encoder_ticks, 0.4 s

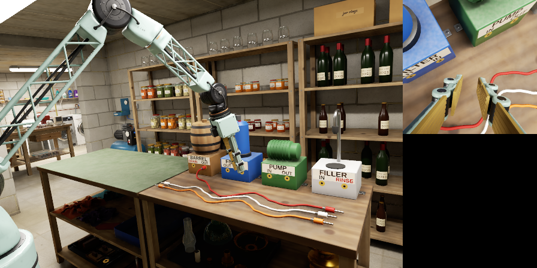R joints 22 38 95 -5 31 19, 859 -356 913, 24 -14 -96, -60 -80 -3, 32. Torso joints 16. Base. Camera -120 -923 1263, 78 60 -17, 60 -80 -8
2302,2482,3132,1994,2397,2260,32,16,0,0,2048

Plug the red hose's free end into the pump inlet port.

2358,2521,3044,1925,2476,2463,32,16,0,0,2048
